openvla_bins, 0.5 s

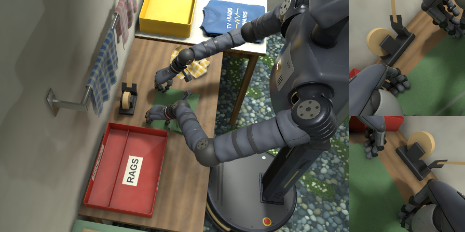R -52 -122 1623, -3 55 84, -97 20 -17, 0, tips 13 39 123, 21 48 125, 4 50 124, -13 51 122, -28 53 109. L -68 19 1539, -6 53 85, 88 43 -20, 51, tips 15 -12 125, 21 -78 125, 4 -79 125, -13 -79 122, -28 -81 109. Base. Camera 2099, 3 -54 -84

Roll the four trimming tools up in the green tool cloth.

129 125 123 128 131 132 32 128 121 130 128 137 129 128 136 129 128 134 128 127 134 128 127 125 124 127 132 128 77 129 113 126 128 137 127 128 135 127 128 137 128 128 136 128 128 128 128
